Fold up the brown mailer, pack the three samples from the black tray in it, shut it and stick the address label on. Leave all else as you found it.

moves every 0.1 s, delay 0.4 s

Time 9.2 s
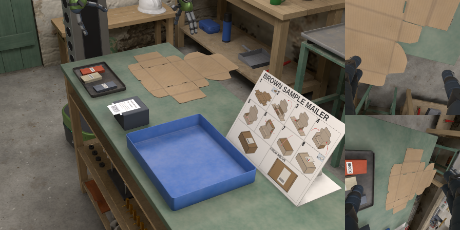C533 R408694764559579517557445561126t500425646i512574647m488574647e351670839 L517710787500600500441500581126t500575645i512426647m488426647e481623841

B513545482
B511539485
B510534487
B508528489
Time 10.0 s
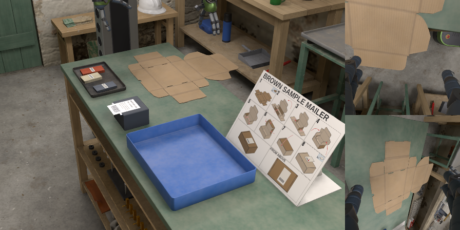C533 R434694775560579510564445554126t500425646i512574647m488574647e387670856 L545710786500600500450500587126t500575645i512426647m488426647e517623843

hold
hold
hold
hold
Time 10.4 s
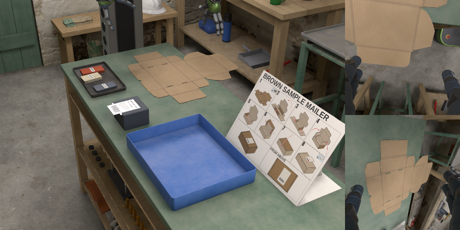C533 R438694776560579509565445553126t500425646i512574647m488574647e393670859 L549710785500600500452500588126t500575645i512426647m488426647e523623843

hold
R501500501 L500500503e501498498
R500506501e500506498 L499505503e501504499
R499515501e500515498 L498513503e501512498
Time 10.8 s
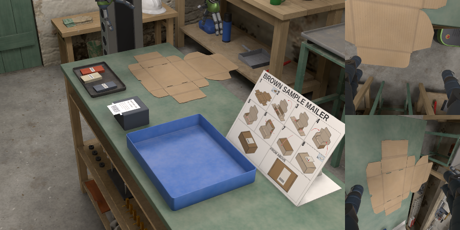C533 R437694776561579509564444553126t500425646i512574647m488574647e393670859 L548710785500600500452500588126t500575645i512426647m488426647e523623843

R499524501e500522499 L498523502e502512495
R499530501e500527500 L499529502e504508491
R500532501e500528500 L500531502e504510491
R500530501e500529499 L500529502e502519496
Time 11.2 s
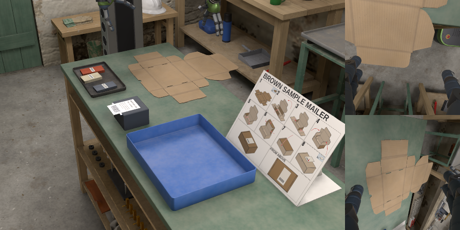C533 R437695776561579509564445553126t500425646i512574647m488574647e393671859 L548711785500600500452500588126t500575645i512426647m488426647e523624843

R500523502e501529497 L500523502e498541506
R500513502e501520496 L499513503e496537508
hold
hold
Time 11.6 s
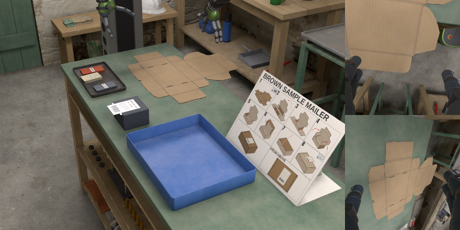C533 R437705776561579509564444553126t500425646i512574647m488574647e393679859 L548721785500600500452500588126t500575645i512426647m488426647e524628841

hold
hold
hold
hold
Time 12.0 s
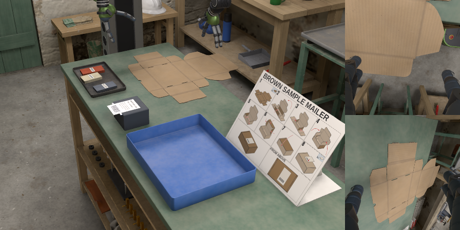C533 R437710776561579509564444553126t500425646i512574647m488574647e393686859 L548726785500600500452500588126t500575645i512426647m488426647e523639843

R520504486494486504500 L504505499491507503500t500492500i500508500m500508500
R541509472487471508500 L508510497482516506500t500488500i500512500m500512500
R557512462482460511500 L512512499473525508500t500488500i500512500m500512500
R562512460481457512500 L512509503469531508500t500489500i500511500m500511500
R563512459480456512500 L510503514467535506500t500489500i500511500m500511500
